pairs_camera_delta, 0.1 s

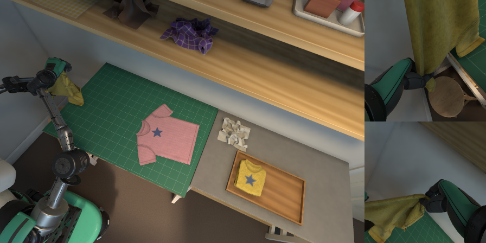R -591 -248 880, -13 0 99, 1 -100 0, 0, tips 25 49 121, 15 61 126, 5 50 121, -12 52 122, -27 55 109. L -815 -166 1107, -11 48 87, -37 80 -48, 0, tips 41 -58 116, 20 -46 124, 5 -36 119, -13 -47 121, -28 -49 109. Base. Camera 1007, 12 -48 -87

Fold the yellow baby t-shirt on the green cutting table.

R: position x=-5 y=-2 z=+0 rotation rx=+0.1 ry=-0.2 rz=-0.3 thumb thumb_x=-4 thumb_y=+28 thumb_z=-18 index index_x=+4 index_y=-24 index_z=-10 middle middle_x=+0 middle_y=-2 middle_z=-1 ring ring_x=+0 ring_y=+0 ring_z=+0 little little_x=+0 little_y=+0 little_z=+0 | L: position x=-5 y=-2 z=+0 rotation rx=+0.0 ry=+0.1 rz=-0.1 thumb thumb_x=-18 thumb_y=-21 thumb_z=-12 index index_x=-1 index_y=+18 index_z=-10 middle middle_x=+0 middle_y=+0 middle_z=+0 ring ring_x=+0 ring_y=-1 ring_z=+0 little little_x=+0 little_y=-1 little_z=+0 | base forward=+0 left=+0 turn_left=+0.0
